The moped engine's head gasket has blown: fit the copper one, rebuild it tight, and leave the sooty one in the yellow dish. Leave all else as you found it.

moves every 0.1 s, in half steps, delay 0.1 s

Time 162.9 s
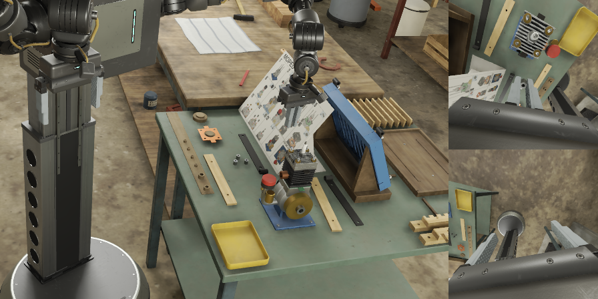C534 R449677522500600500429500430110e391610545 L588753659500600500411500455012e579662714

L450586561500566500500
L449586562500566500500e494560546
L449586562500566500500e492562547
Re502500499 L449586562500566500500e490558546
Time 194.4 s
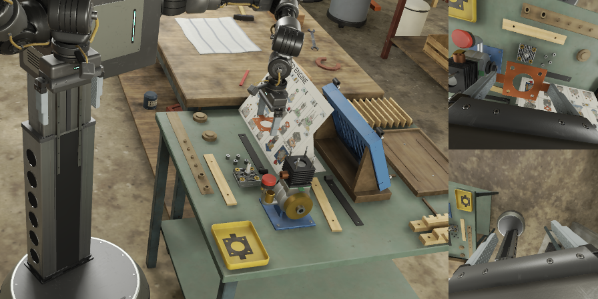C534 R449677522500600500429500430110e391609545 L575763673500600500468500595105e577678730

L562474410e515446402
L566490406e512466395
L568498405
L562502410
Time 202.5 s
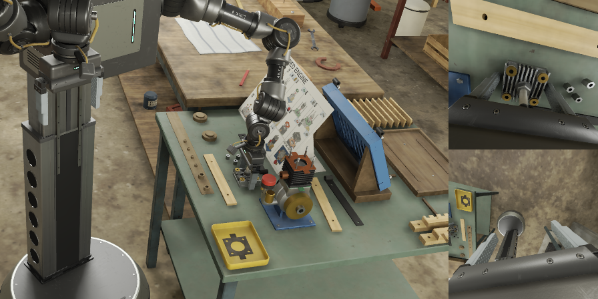C534 R449677522500600500429500430110e391610545 L567821675500600500470500595092e577704715

hold
L500500500500500500460
L500500500500500500490
L500500500500500500490
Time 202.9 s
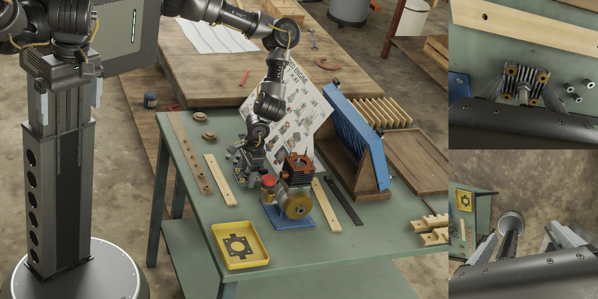C534 R449677522500600500429500430110e391610545 L567821675500600500470500595073e577705715

L500500500500500500490
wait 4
L500496500
L500490500
L501474497
L504458494
L506438490
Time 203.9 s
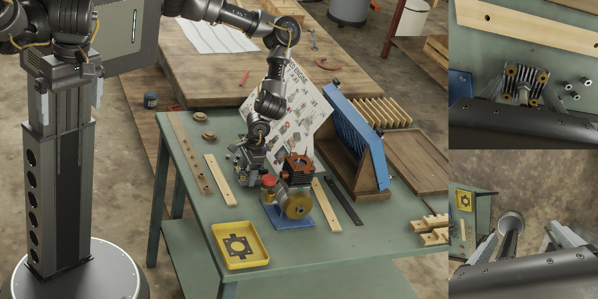C534 R449677522500600500429500430110e391610545 L568819675500600500470500595073e577703715

L510422488
L513412486
L514408484e507446510
L513406482500498500500e507442510
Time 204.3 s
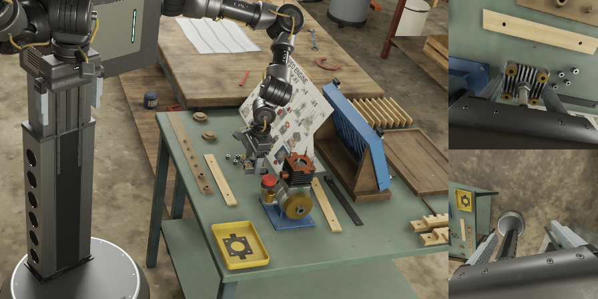C534 R449677522500600500429500430110e391610545 L570803672500600500470500595073e578695719

L513406482e505444506
L513406482
L514406484
L516406483
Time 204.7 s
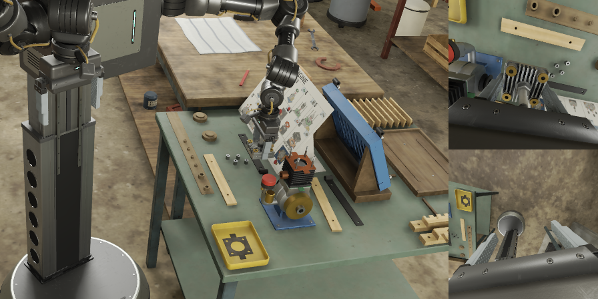C534 R449677522500600500429500430110e391610545 L573785669500600500469500595073e579684720

L516406483
L517410480
L520414477e500452491
L526430467e502446472
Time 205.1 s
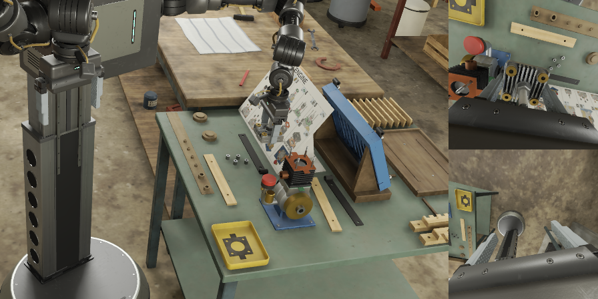C534 R449677522500600500429500430110e391610545 L576766665500600500469500595073e579676721

L536444457e502452456
L548462444500498500500e504464446
L555474436
L559482432
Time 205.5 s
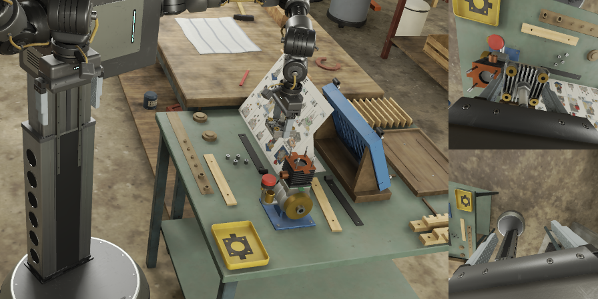C534 R449677522500600500429500430110e391610545 L584756656500600500469500595073e579667714

L559486432
L556492438
L548500444
L534510460
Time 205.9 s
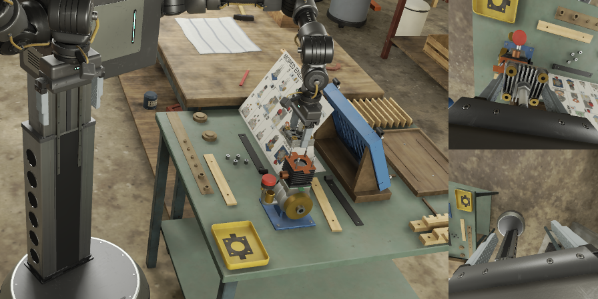C534 R449677522500600500429500430110e391610545 L596754643500600500469500595073e580665700

L523514475
L512514489
L504510498
L498504501
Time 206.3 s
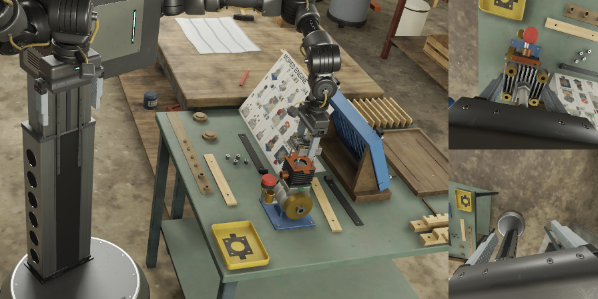C534 R449677522500600500429500430110e391610545 L600758638500600500469500595073e580667692

hold
hold
L499498498
hold
hold
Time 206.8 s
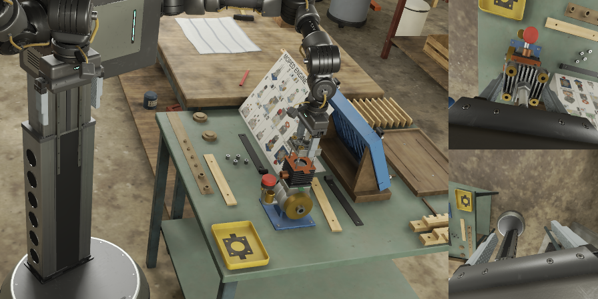C534 R449677522500600500429500430110e391610545 L600758638500600500469500595073e580668692

L498502501
L498506501
L498512501
L500514500
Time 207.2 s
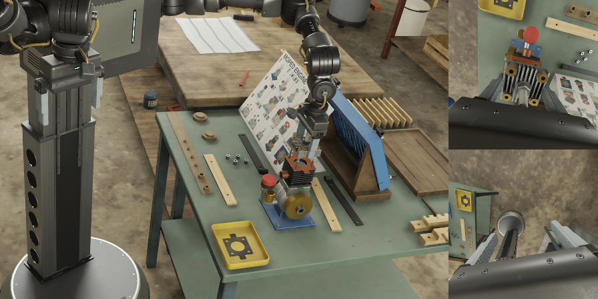C534 R449677522500600500429500430110e391610545 L600759638500600500469500595073e580668692

L500516500
L500514500
L498514501
L498514501
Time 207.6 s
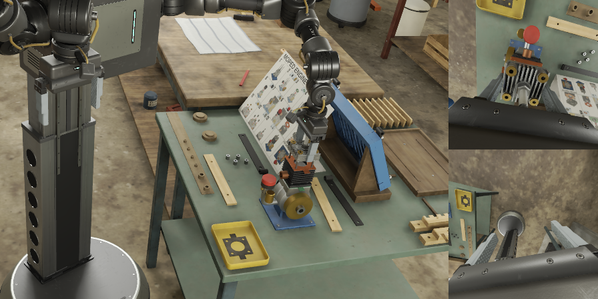C534 R449677522500600500429500430110e391610545 L600763638500600500469500595073e580671691

L498512501
L500506500
L500502500
hold
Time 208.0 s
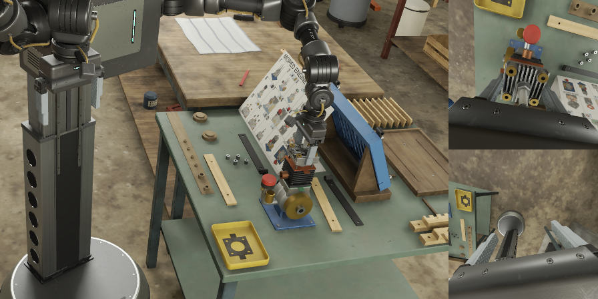C534 R449677522500600500429500430110e391610545 L600765638500600500469500595073e580672691

hold
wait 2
L498504501e499496498
L500510500
L500514500
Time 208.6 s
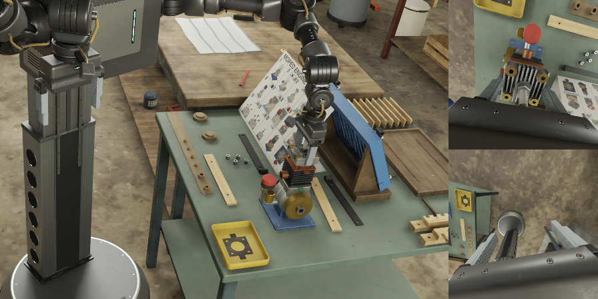C534 R449677522500600500429500430110e391610545 L600766638500600500469500595073e580672691

L500514500
hold
L498502501
hold
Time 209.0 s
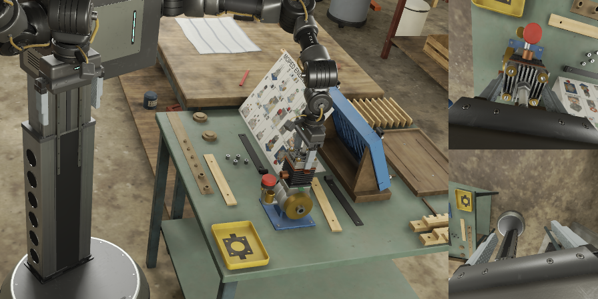C534 R449677522500600500429500430110e391610546 L600769638500600500469500595073e580673690

hold
L497498499
L499500498
hold
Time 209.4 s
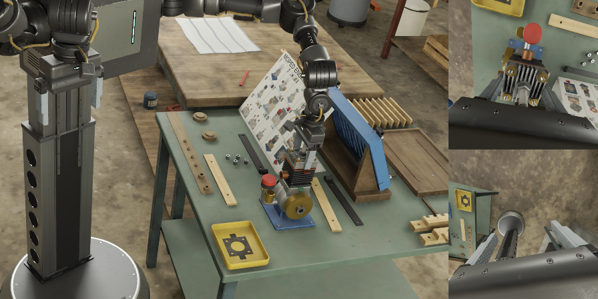C534 R449677522500600500429500430110e391610546 L600769638500600500469500595073e580673690

hold
L500498500
L501498502
hold
L498498501
L498500501
L498504501
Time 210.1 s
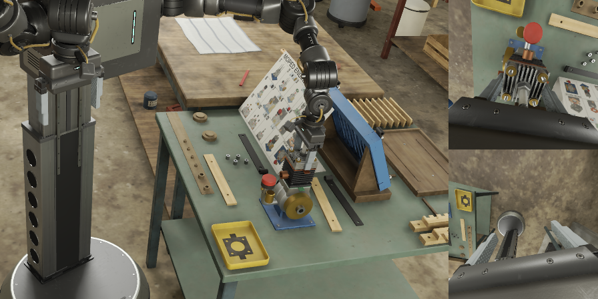C534 R449677522500600500429500430110e391610546 L600770638500600500469500595073e580674690

hold
hold
hold
L500500500500500500519
hold
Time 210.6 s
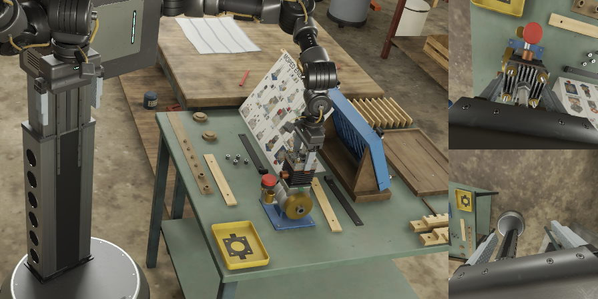C534 R449677522500600500429500430110e391610546 L600770638500600500469500595073e580674690

hold
hold
hold
hold
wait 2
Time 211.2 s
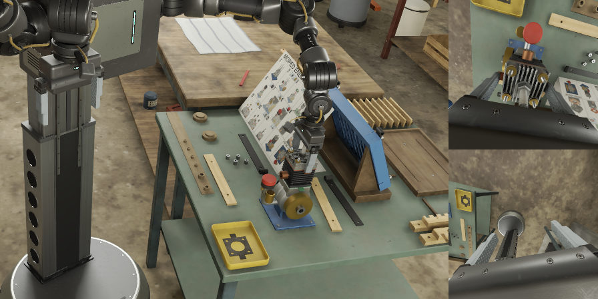C534 R449677522500600500429500430110e391610546 L600770638500600500469500595092e580674690

L500484500
L500464500
L499432498
L496410502
L493400508e494436519
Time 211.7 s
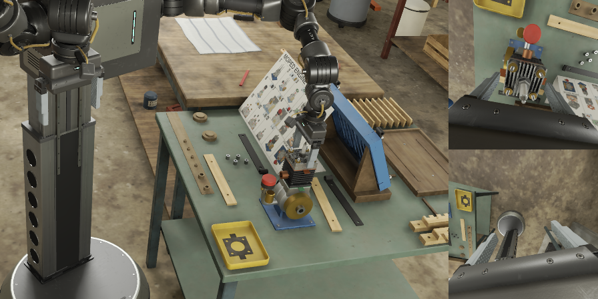C534 R449677522500600500429500430110e391610546 L600764638500600500469500595092e580670691

L487408518500500500460e491430527
L472436537500500500460e492444547
L454472559501500502460
L441504579501500502460
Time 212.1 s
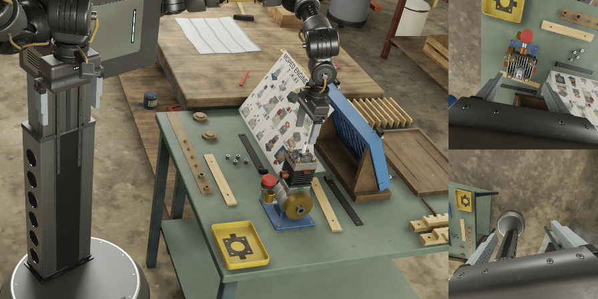C534 R448677521500600500429500430110e391610545 L597746641501600499469501595074e579658697

L438524585500500500467
L440548584
L444564576
L447578567
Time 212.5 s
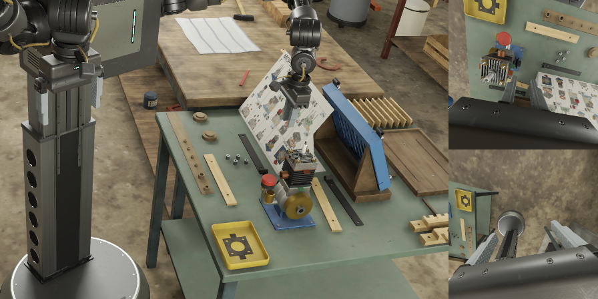C534 R449677522500600500429500430110e391610545 L585750658501600499469501595026e578661715

L450586561501500502500e497544547
L451590563e495544543
L451590563e493552544
L452590565e490564547
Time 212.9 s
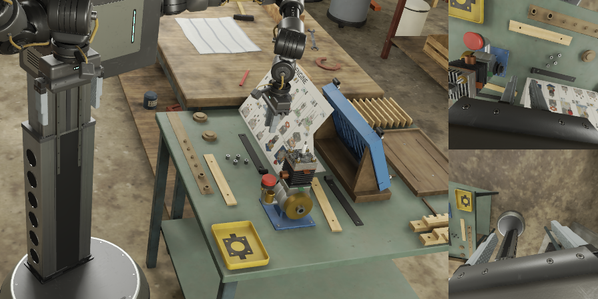C534 R449677522500600500429500430110e391610545 L575766671500600500469500595026e578670725

L454588564e486560547
L453588562e484560548
L453588562
L451588563
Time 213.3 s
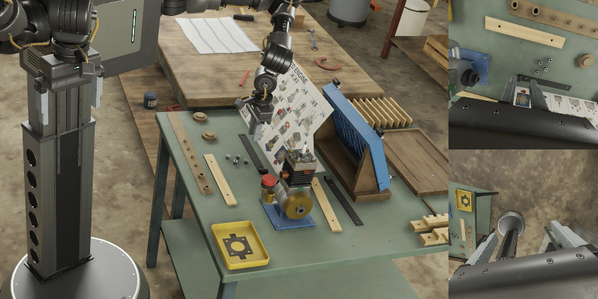C534 R449677522500600500429500430110e391610545 L566785683500600500469500595026e575682734

L453586562
L454584559e479546533
L457580558
L466560544
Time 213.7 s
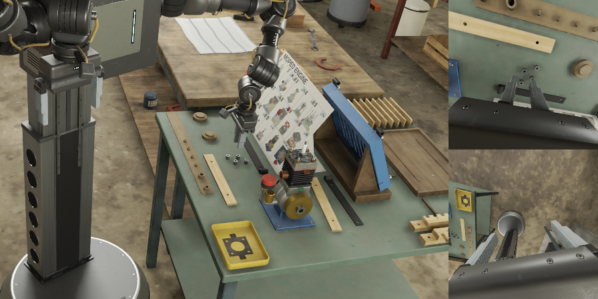C534 R449677522500600500429500430110e391610545 L556802696500600500469500595026e572692740

L479540529
L488518513
hold
hold
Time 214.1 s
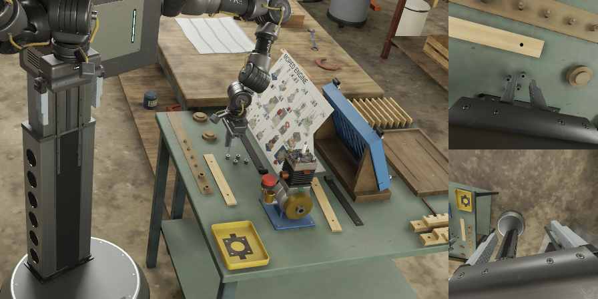C534 R449677522500600500429500430110e391610545 L551812703500600500469500595026e570697743

hold
hold
L500514500
L500528500
L500540500
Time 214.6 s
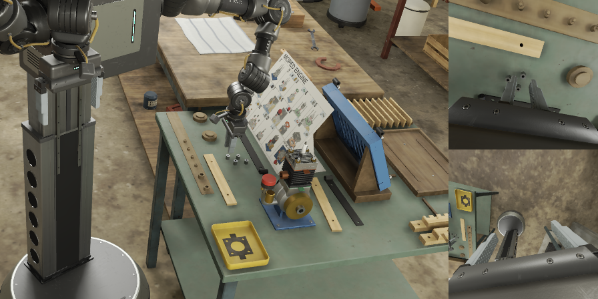C534 R449677522500600500429500430110e391610545 L551812703500600500469500595026e570697743

L499542498
L499534498
L500522500
L501510502
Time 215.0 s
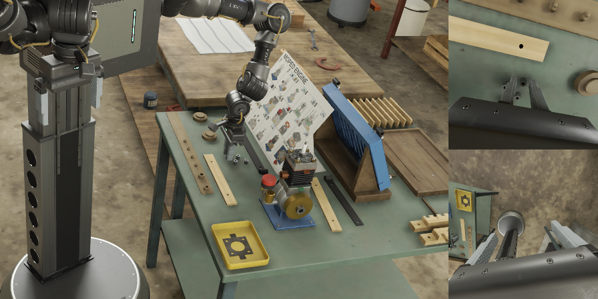C534 R449677522500600500429500430110e390610545 L551820702500600500469500595026e570702739

L500504500
hold
L499500498500500500474
hold
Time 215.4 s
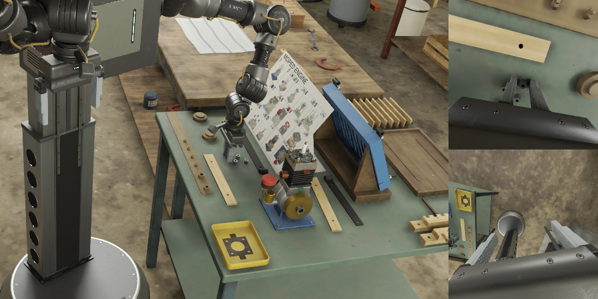C534 R449677522500600500429500430110e391610545 L551822703500600500469500595026e570703739

hold
hold
hold
hold
L500488500500496500500
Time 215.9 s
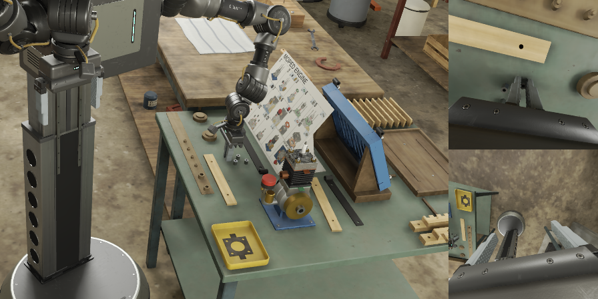C534 R449677522500600500429500430110e391610545 L551822702500600500469500595012e570703738

L502474499500490500500
L506452490500476500500
L513432482500462500500
L524418463500450500500
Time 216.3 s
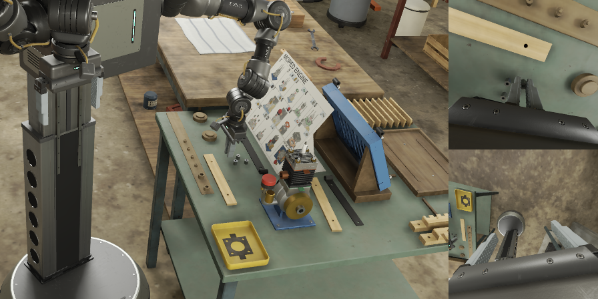C534 R449677522500600500429500430110e391610545 L552815701500600500458500591012e570700741

L531414451500444500500e513460486
L536414439501442502500
L541414434503440501500
L542416434503440501500
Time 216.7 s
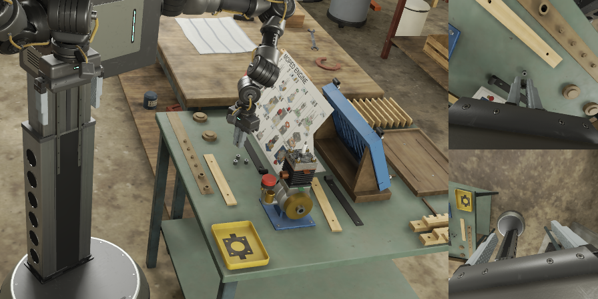C534 R449677522500600500429500430110e391610545 L558798691500600499427500569012e572692740

L542416434502440499500
L539416435500440500500
L538414434500440500500
L539416435500440500500e518458451
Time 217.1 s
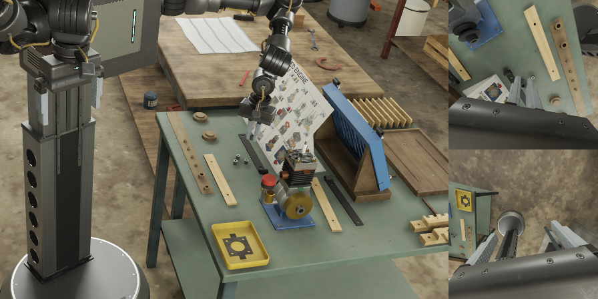C534 R449677522500600500429500430110e391610545 L566781678500600500406500533012e576686732

Re501500502 L541416434500440500500e518446446
L540416433500440500500e514430444
L541418434500442500500e509426437
L541416434500442500500e504422437
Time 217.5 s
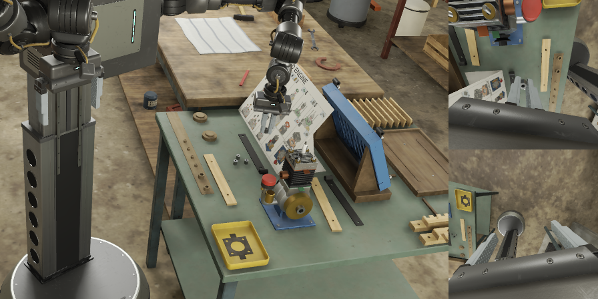C534 R449677522500600500429500430110e391610545 L574764665500600500400500492012e579675722

L540420433500440500500e500424437
L543432426500440500500e497434428
L548448422500442500500e497454423
L555466414500442500500
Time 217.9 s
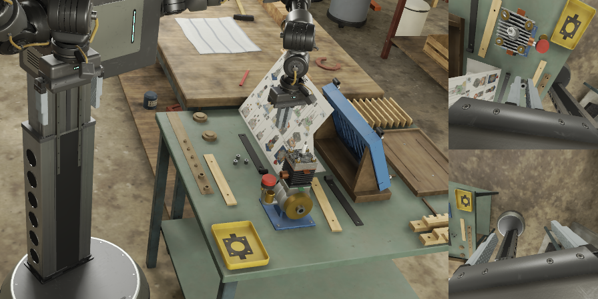C534 R448677522500600500429500430110e391610545 L583749651500600500412500453012e579660709

L558482410500440500500
L549508419500440500500
L540528433499442498500
L525552460499450498500
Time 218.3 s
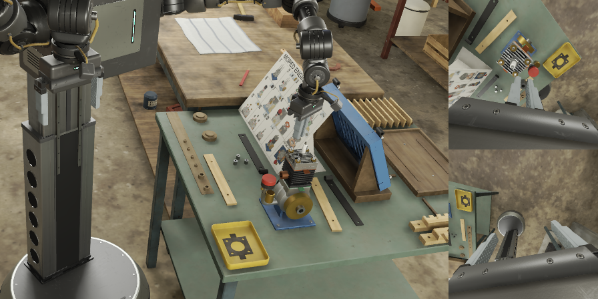C534 R449677521500600500429500430110e391610545 L593747634499600500438500421012e578659692

L513564482499458498500
L504554498499472498500
L501536502500486500500
hold
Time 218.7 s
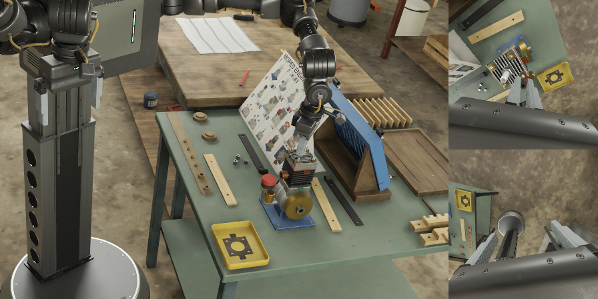C534 R449677522500600500429500430110e391610545 L596758630500600500460500408012e579667684

L498506501500500500500
hold
hold
hold
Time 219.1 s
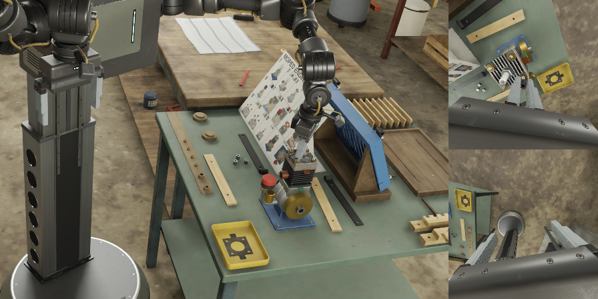C534 R449677522500600500429500430110e391610545 L596759630500600500461500408012e579668684

L500504500
L500508500
L500514500
L500516500
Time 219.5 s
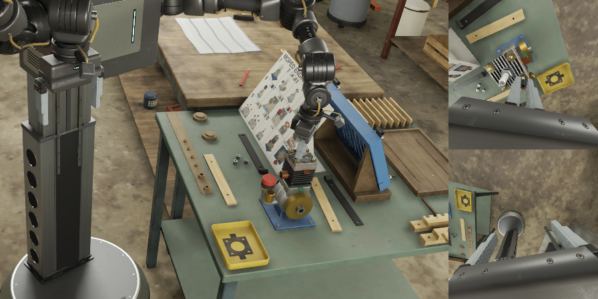C534 R449677522500600500429500430110e391610545 L596760630500600500461500408012e579669684

L500516500e499504494
L500512500
L500506500
hold
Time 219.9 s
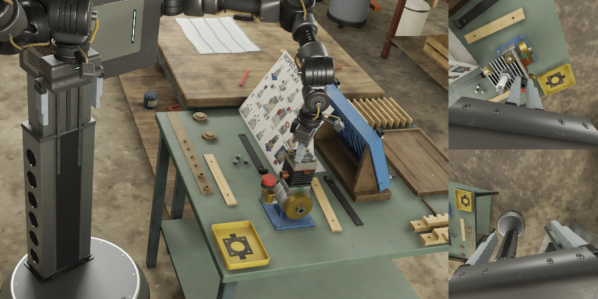C534 R449677522500600500429500430110e391610545 L596763630500600500461500408012e579670683

hold
L498500501500548500500
L498500501500596500500
L498500501500624500500e495476491
L500500500500626500500
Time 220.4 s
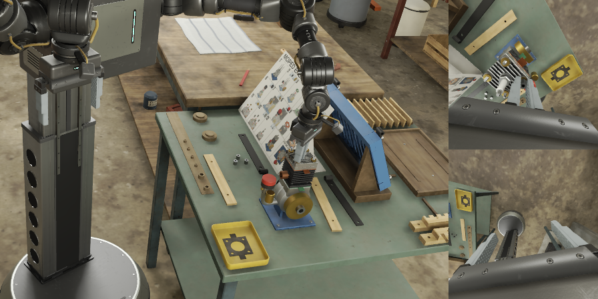C534 R449677522500600500429500430110e391610545 L596763630500600500435500424012e579669683

L500500500500626500500e498490496
L500500500500626500500e502508504
L500500500500626500500
L501500502500628500500e500500500
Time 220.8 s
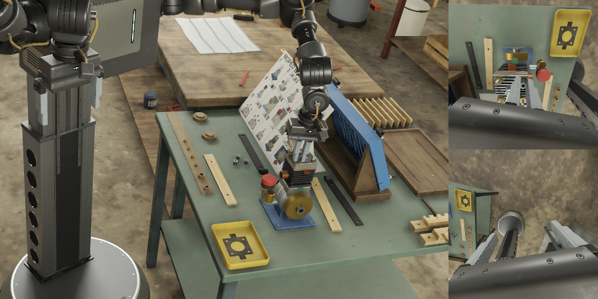C534 R449677522500600500429500430110e391610545 L596763630500600500400500500012e578667682

L501500502500628500500
L501500502500626500500e501502502
L503500501500626500500
L503500501500626500500e501504502
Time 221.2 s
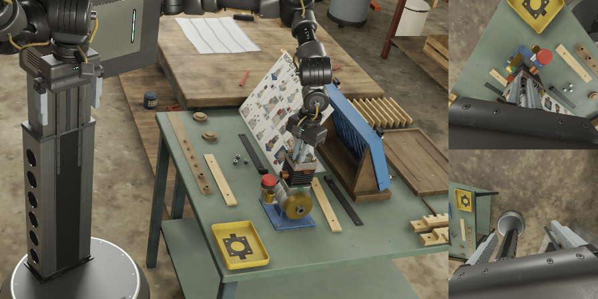C534 R448677522500600500429500430110e391610545 L595763630500600500437500577012e578666682

L503500501500626500500
L502500499500624500500e500502500
L502500499500626500500
L502500499500626500500e501504502
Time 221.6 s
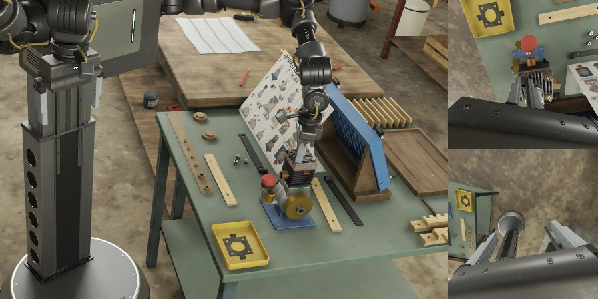C534 R448677522500600500429500430110e391610545 L595763630500600500518500598012e578666682

L502500499500626500500
L502500499498626501500e500500500
L502500499500628500500e500502500
L501500497500626500500
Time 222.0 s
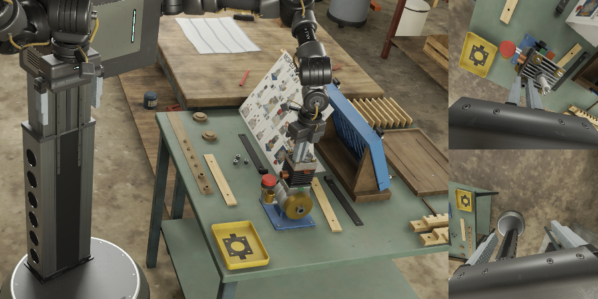C534 R449677522500600500429500430110e391610545 L596763630500600500587500550012e578666682

L501500497500628500500e500500500
L501500497500626500500
L501500497500626500500e502506504
L499500498500618500510
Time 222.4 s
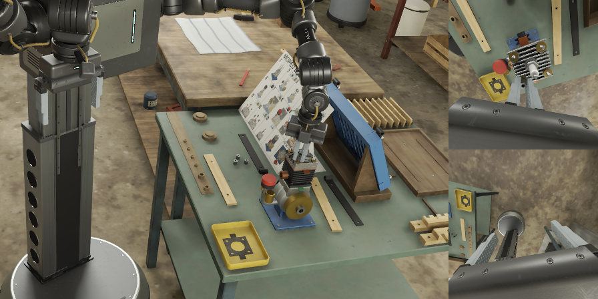C534 R449677522500600500429500430110e391610545 L596763630500600500594500465012e578666682

L499500498501578502509
L499500498500534500500
L500500500500506500500
L498500501500492500500
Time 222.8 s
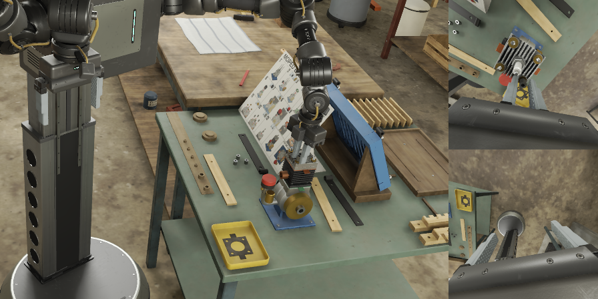C534 R449677522500600500429500430110e391610545 L596763630500600500561500420022e578666682

L501500502500452500500
L501500502500406500500
L500500500500380500500
L498500501500374500500
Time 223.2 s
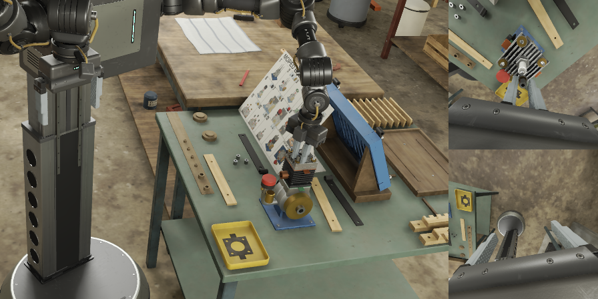C534 R449677522500600500429500430110e391610545 L596763630500600500582500442021e578667682

L500500500500374500500
L500500500500374500500e502514504
L500500500500374500500e500502500
L498500501500374500500
